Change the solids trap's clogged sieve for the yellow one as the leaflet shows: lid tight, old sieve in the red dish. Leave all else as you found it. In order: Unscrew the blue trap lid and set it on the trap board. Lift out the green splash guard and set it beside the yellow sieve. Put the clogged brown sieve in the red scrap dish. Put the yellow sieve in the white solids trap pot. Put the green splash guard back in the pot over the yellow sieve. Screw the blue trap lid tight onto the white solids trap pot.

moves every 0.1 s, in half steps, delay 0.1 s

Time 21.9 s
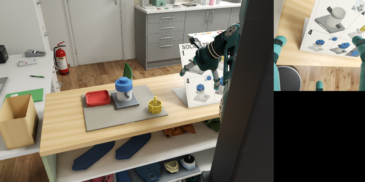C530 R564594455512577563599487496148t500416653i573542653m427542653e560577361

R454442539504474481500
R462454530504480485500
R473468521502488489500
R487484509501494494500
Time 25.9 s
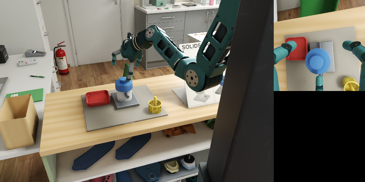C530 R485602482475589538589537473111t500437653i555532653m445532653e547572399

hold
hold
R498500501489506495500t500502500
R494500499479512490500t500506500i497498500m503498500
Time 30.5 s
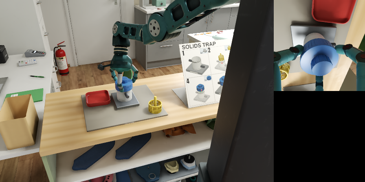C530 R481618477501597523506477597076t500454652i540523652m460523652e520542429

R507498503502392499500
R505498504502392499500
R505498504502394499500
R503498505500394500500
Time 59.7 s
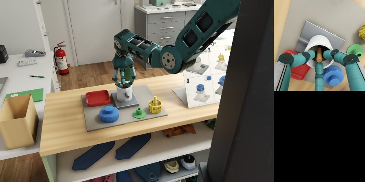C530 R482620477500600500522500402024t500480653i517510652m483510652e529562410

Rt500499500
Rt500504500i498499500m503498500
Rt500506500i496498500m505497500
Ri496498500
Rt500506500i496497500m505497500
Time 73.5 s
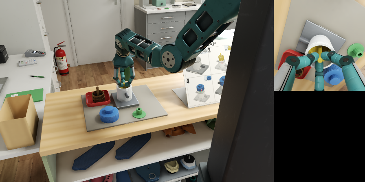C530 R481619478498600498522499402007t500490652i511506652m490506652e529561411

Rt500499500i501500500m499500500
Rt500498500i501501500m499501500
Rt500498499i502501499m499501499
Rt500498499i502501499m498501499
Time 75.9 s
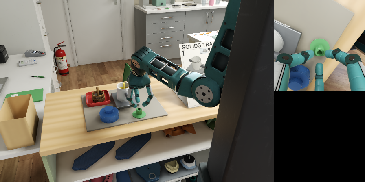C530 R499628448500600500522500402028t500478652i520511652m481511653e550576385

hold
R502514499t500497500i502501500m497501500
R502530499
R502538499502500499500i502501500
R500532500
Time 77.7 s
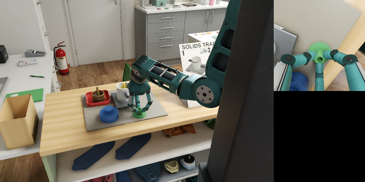C530 R499635448500600500522500402018t500483652i515509652m485508652e550576384

R500472500
R498448504
R494426509
R485416527
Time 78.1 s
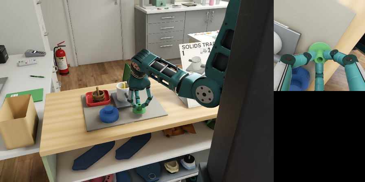C530 R499628448500600501522501402018t500483652i515509652m485508652e550576385

R473418550
R461430570
R453444580
R451460584
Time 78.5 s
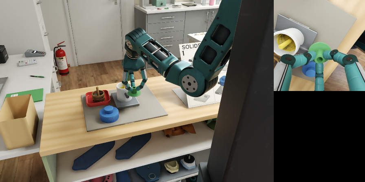C530 R492612459500600500522500402018t500483652i515509652m485508652e542572394

R452472583
R461484570
R471496551
R485504527
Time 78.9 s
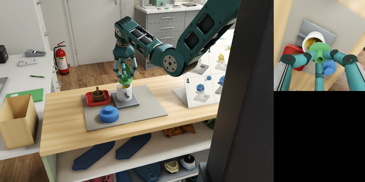C530 R483607475501600500522500402018t500483652i515509652m485508652e530563408

hold
hold
hold
R500502500
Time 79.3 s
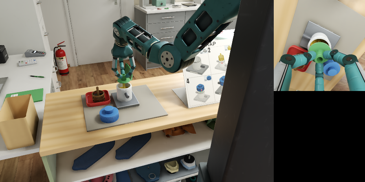C530 R482608477500600500522500402018t500483652i515509652m485508652e528561411

hold
R500500500
R500504500
R500512500
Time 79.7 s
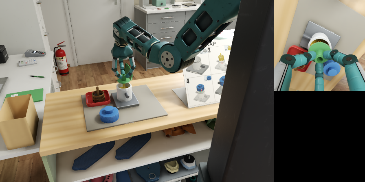C530 R482608477500600500522500402018t500483652i515509652m485508652e528561411

R500516500
R500514500
R498514501
R500516500
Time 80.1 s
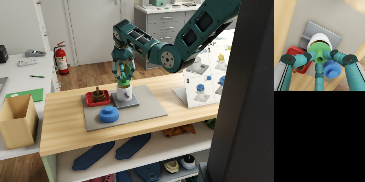C530 R482611477500600500522500402018t500483652i515509652m485508652e529561411

R500518500i486493493m515492492
R500520500
R500522500
R500522500
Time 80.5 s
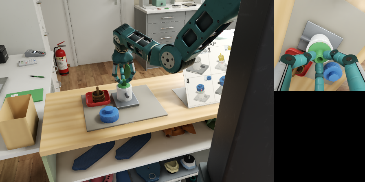C530 R481615477500600500522500402018t500483652i515509652m485508652e529561411

R500522500
R500518500
R500514500
hold
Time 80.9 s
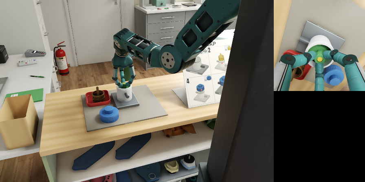C530 R481619477500600500522500402018t500483652i515509652m485508652e529561411

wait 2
Rt500507497i490495495m512494494
Rt500502499i496498498m504498498
Rt500499500i501500500m499500500
Rt500499500m499501500
Rt500498500i501501500m499501500
Rt500498500i502501500m498501500
Rt500496500i504502500m497502500
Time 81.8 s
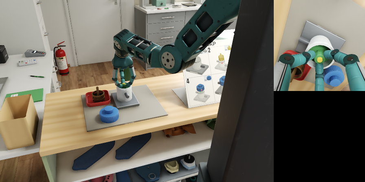C530 R481620477500600500522500402023t500481652i517510652m483510653e529561411

Rm497502500
Ri502501500
Rt500499500m498501500
R500496500t500499500
R500482500
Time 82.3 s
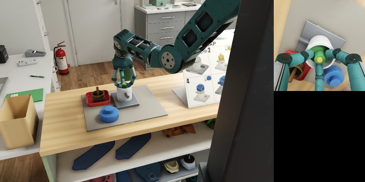C530 R481620477500600500522500402030t500477652i520512652m480512653e529561411

R499468498
R492460484497500499500
R484462465492500498500
R470476438486500497500
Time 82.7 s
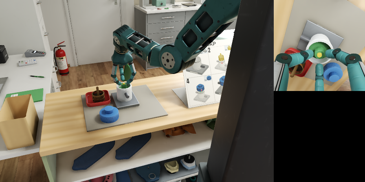C530 R481614476500600500522500402031t500476652i520512652m479512653e529562410

R460494419483500497500
R454512408481500496500
R454522408481500496500
R458530417482500495500
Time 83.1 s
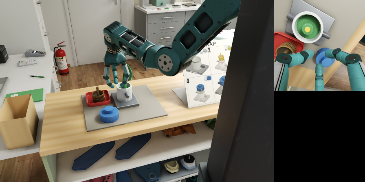C530 R474612461502599489521489403031t500476652i520512652m479512653e525562406

R466534429485500496500
R476534451489500498500
R487530473
R495518489
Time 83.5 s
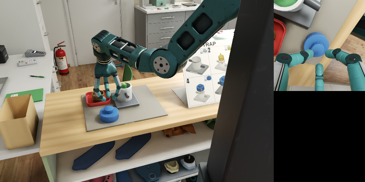C530 R466619445505598479521478405031t500476652i520512652m479512653e521561402

hold
hold
hold
R501506502t500494500i505503500m495503500
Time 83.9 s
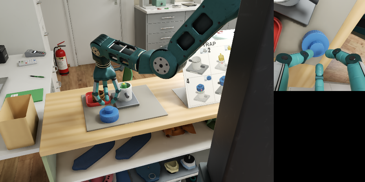C530 R466621444505597478521477405031t500476652i520512652m479512653e521561402

R501510502t500489500i510506500m490506500
R501512502t500484500i514508500m486508500
R500512500t500483500i516509500m485509500
R500514500t500483500i516509500m485509500
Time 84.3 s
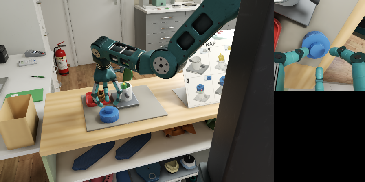C530 R466623444505597478521477405057t500462652i531518652m468518653e521561402

R500514500t500485500i514508500m487508500
R501512502t500491500
R501512502
R500514500
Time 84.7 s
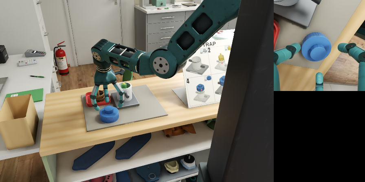C530 R466626444505597478521477405091t500446652i547527653m454527653e521561402

R500516500
R502526499
R502536499
R502540499
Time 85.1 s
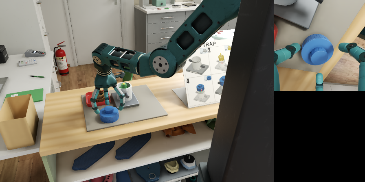C530 R466631444505597478521477405093t500445652i547527653m453527653e520561402

R500536500
R500522500
hold
hold
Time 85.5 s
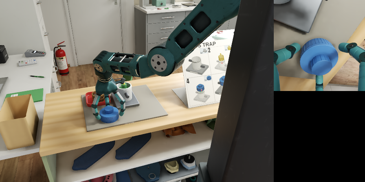C530 R466637444505597478521477405093t500445652i547527653m453527653e519560403

hold
R500500500t500506500i495497500m504497500
Rt500511500i490494500m509495500
Rt500512500i490494500m510494500
Rt500502500i498499500m503499500
Rt500504499i494496499m507496499
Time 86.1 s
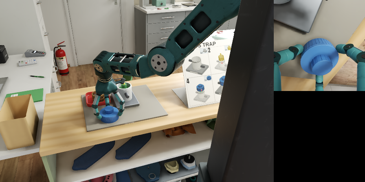C530 R466637444505597478521477405079t500453653i542524653m458524653e519560403

Rt500509498i488493497m513493497
R500488500t500511498i486492497m514492497
R500470500t500510498
R503446508498498501500i488493498
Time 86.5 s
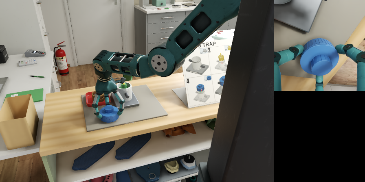C530 R466635444505597478521477405078t500453652i541523652m459524652e519560403

R510424518498496501500
R517412537500492500500
R526416557500488500500
R534428576499484498500
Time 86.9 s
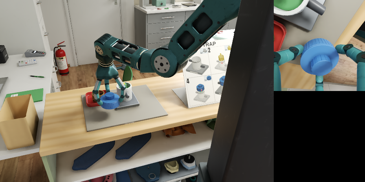C530 R468619449505598478525478406077t500453652i541523652m459524652e522561404

R540440588499482498500
R541452593500482500500
R542466590500482500500
R537482576500484500500
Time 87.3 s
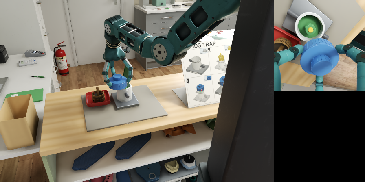C530 R477608467508597479537477410077t500453652i541523652m459524652e523556414

R525496555500488500500
R514504532
hold
hold
